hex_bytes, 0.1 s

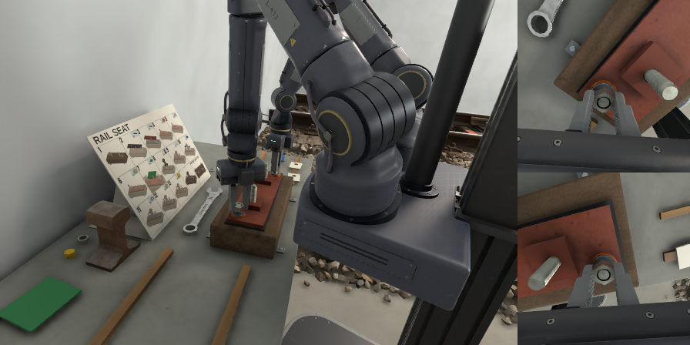R 88 397 928, -1 100 0, 37 0 93, 23. L -20 398 665, 0 100 0, 92 0 39, 23. Base. Camera 514, 3 42 91, 100 -8 0

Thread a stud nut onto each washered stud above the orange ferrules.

8008008007FC801A70FFF8007FF8007F5805A69FFF800800800
